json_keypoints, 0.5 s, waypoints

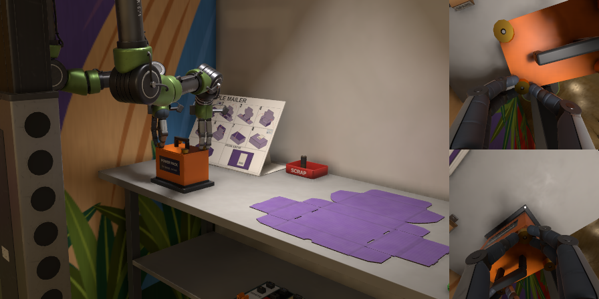R 465 -63 946, -1 -1 -100, -52 -85 1, 14, tips 0 -17 144, 12 13 146, -12 15 146. L 380 61 944, 1 1 -100, -36 -93 -1, 14, tips 0 15 144, 12 -17 146, -12 -15 146. Base. Camera -584 -1236 1285, 68 70 -22, 72 -70 1
{"right": {"points": [466.6, -61.8, 1065.5, 474.0, -48.4, 945.3, 456.5, -77.3, 945.8], "thumb": [0.0, -16.8, 144.2], "index": [11.5, 13.2, 145.6], "middle": [-11.5, 14.8, 146.2]}, "left": {"points": [379.4, 60.2, 1063.8, 374.0, 45.3, 943.6, 386.2, 77.3, 943.9], "thumb": [0.0, 15.2, 144.2], "index": [11.5, -16.9, 146.1], "middle": [-11.5, -15.4, 145.8]}, "base": [0.0, 0.0, 0.000]}

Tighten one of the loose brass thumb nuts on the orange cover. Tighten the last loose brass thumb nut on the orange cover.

{"right": {"points": [467.0, -63.0, 1065.7, 479.0, -50.2, 945.4, 451.2, -77.8, 946.1], "thumb": [0.0, -19.8, 144.4], "index": [11.5, 17.3, 145.7], "middle": [-11.5, 18.1, 146.1]}, "left": {"points": [378.8, 60.6, 1063.6, 368.1, 44.9, 943.5, 390.8, 77.9, 943.8], "thumb": [0.0, 18.9, 144.3], "index": [11.5, -19.9, 146.5], "middle": [-11.5, -19.1, 145.8]}}
